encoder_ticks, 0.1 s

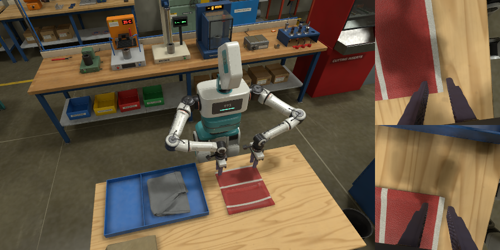R joints 79 34 -99 114 -105 80 -8, 373 -109 33, 0 0 -100, -100 0 0, 37. L joints 79 40 -99 116 75 -80 -12, 372 143 33, 0 0 -100, -100 0 0, 36. Torso joints 398. Base. Camera 1221 -449 1386, -70 12 -70, 21 98 -4
2944,2433,926,3345,854,2964,1959,37,2942,2506,927,3372,2903,1138,1913,36,398,0,0,2048

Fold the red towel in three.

2941,2434,924,3344,849,2961,1960,37,2940,2505,925,3371,2899,1139,1914,36,398,0,0,2048
